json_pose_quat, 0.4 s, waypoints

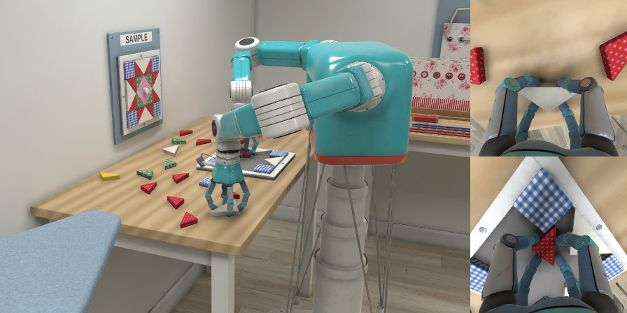R 333 -169 25, -4 -9 -99, -96 30 1, 39, tips 0 -28 122, 24 0 122, 0 24 122, -26 0 122. L 352 284 13, 0 -1 -100, 22 -98 1, 46, tips 0 28 123, 29 0 122, 0 -31 123, -31 0 123. Base. Camera 265 1468 535, 6 -95 -31, -100 -6 1
{"right": {"position": [0.333, -0.169, 0.025], "rotation": [0.044, 0.593, -0.804, 0.026], "gripper": 0.039, "thumb": [0.000, -0.028, 0.122], "index": [0.024, 0.000, 0.122], "middle": [0.000, 0.024, 0.122], "ring": [-0.026, 0.000, 0.122]}, "left": {"position": [0.352, 0.284, 0.013], "rotation": [0.004, 0.994, 0.110, 0.002], "gripper": 0.046, "thumb": [0.000, 0.028, 0.123], "index": [0.029, 0.000, 0.122], "middle": [0.000, -0.031, 0.123], "ring": [-0.031, 0.000, 0.123]}, "base": [0.000, 0.000, 0.000]}

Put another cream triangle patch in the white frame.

{"right": {"position": [0.332, -0.167, 0.035], "rotation": [0.159, 0.582, -0.790, 0.110], "gripper": 0.046, "thumb": [0.000, -0.029, 0.123], "index": [0.030, 0.000, 0.123], "middle": [0.000, 0.030, 0.123], "ring": [-0.030, 0.000, 0.123]}, "left": {"position": [0.353, 0.285, 0.013], "gripper": 0.029, "thumb": [0.000, 0.008, 0.112], "index": [-0.001, 0.000, 0.107], "middle": [0.000, 0.002, 0.105], "ring": [0.003, 0.000, 0.105]}, "base": [0.000, 0.000, -0.001]}
